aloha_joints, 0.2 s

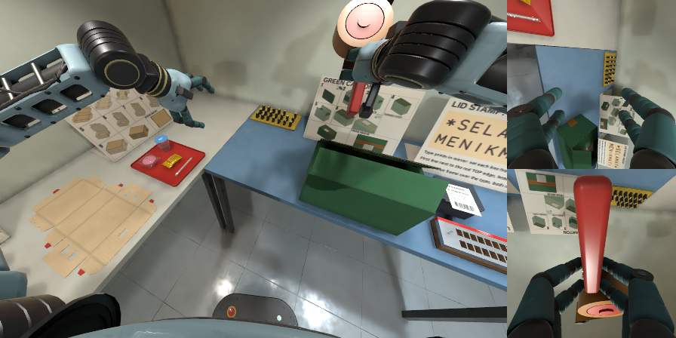R joints 120 51 -94 118 50 -82 -13, 578 -202 441, 91 -16 -38, 18 98 0, 16, tips 19 -16 129, 19 16 130, -19 16 131, -19 -16 130. L joints 102 64 -80 115 78 -69 -144, 554 198 343, 67 -23 -71, 66 -24 71, 81, tips 19 48 131, 19 -48 131, -19 -49 131, -19 49 131. Torso joints 684. Base. Head 6 49. Camera 131 7 581, 65 6 -75, 10 -100 0
[1.785, 1.111, -1.401, 2.013, 1.367, -1.200, -2.521, 0.72, 0.019, 0.048, 0.131, 0.019, -0.048, 0.131, -0.019, -0.049, 0.131, -0.019, 0.049, 0.131, 2.094, 0.894, -1.632, 2.054, 0.875, -1.440, -0.221, 0.14, 0.019, -0.016, 0.129, 0.019, 0.016, 0.130, -0.019, 0.016, 0.131, -0.019, -0.016, 0.130, 0.684, 0.000, 0.000, 0.000, 0.098, 0.851]

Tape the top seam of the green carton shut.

[1.785, 1.112, -1.401, 2.015, 1.367, -1.200, -2.520, 0.72, 0.019, 0.048, 0.131, 0.019, -0.048, 0.131, -0.019, -0.049, 0.132, -0.019, 0.049, 0.131, 2.094, 0.897, -1.632, 2.059, 0.868, -1.439, -0.216, 0.01, 0.019, 0.001, 0.122, 0.019, -0.013, 0.114, -0.019, -0.016, 0.112, -0.019, 0.014, 0.114, 0.684, 0.000, 0.000, 0.000, 0.101, 0.851]
